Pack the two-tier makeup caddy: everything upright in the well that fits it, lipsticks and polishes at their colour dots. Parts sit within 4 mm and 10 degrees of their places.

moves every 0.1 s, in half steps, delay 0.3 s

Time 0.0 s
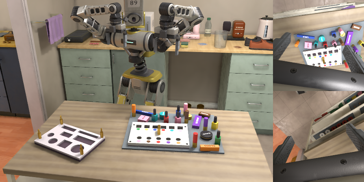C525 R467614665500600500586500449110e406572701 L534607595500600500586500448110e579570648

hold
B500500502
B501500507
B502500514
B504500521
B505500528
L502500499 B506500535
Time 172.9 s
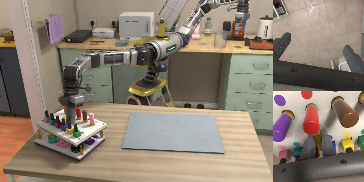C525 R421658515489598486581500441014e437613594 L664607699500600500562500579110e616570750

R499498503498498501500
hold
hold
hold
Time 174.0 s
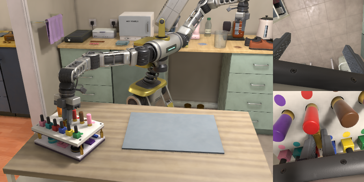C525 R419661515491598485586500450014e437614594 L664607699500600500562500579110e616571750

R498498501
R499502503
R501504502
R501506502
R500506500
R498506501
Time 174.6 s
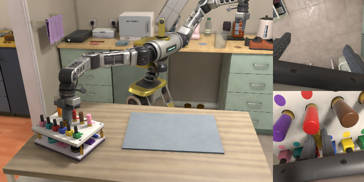C525 R418661515491598485586500450014e437614594 L664607699500600500562500579110e616571750

R500504500
R501504502
R501506502
R501506502
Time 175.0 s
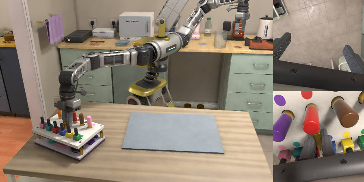C525 R418664515491598485586500450014e437615594 L664607699500600500562500579110e616571750

R501506502
R501502502
R500498500
hold
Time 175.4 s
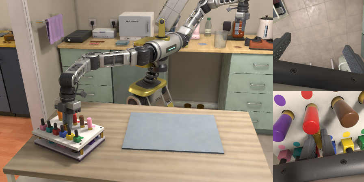C525 R418666515491598485586500450014e437615594 L664607699500600500562500579110e616571750

hold
R501500502500500500510
R501500502500500500505
hold
hold
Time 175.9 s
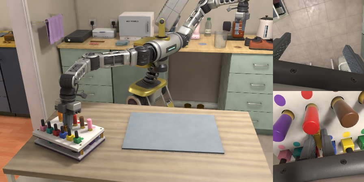C525 R418667515491598484586500450014e437616594 L664607699500600500562500579110e616571750

R500498500
R500484500
R501466502
R506444508
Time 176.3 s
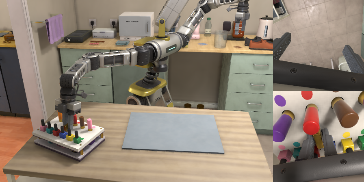C525 R418667515491598484586500450019e437616594 L664607699500600500562500579110e616571750

R515428522
R531426541e485484538
R545430558500500500523
R552436568
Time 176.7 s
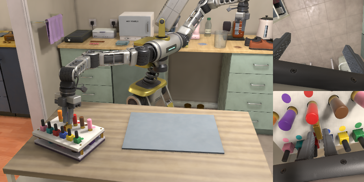C525 R419657516491598484586500450019e437613595 L664607699500600500562500579110e616571750

R554442572
R550452567
R544464559e492498539
R532486540
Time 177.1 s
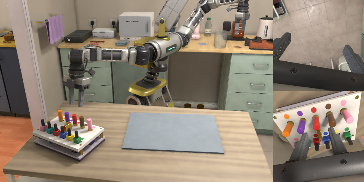C525 R429642529490598484586500450042e433609606 L664607699500600500562500579110e616570750

R519504522
R509508509
hold
hold
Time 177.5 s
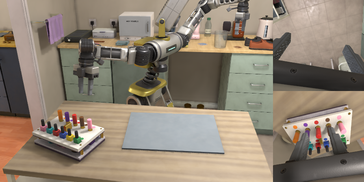C525 R437636540490598484586500450042e431608615 L664607699500600500562500579110e616571750

hold
hold
hold
R497500499
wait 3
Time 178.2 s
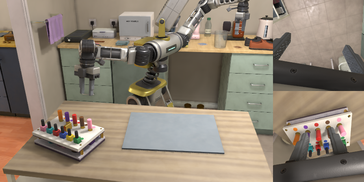C525 R438637541491598484586500450042e431608616 L664607699500600500562500579110e616571750

hold
hold
hold
hold
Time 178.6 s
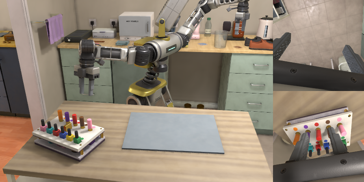C525 R438637541491598484586500450042e431608616 L664607699500600500562500579110e616571750

hold
hold
hold
hold
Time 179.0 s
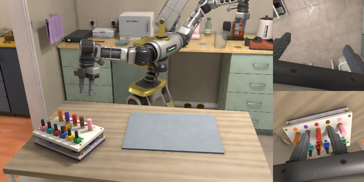C525 R438637541491598484586500450042e431608616 L664607699500600500562500579110e616571750

done
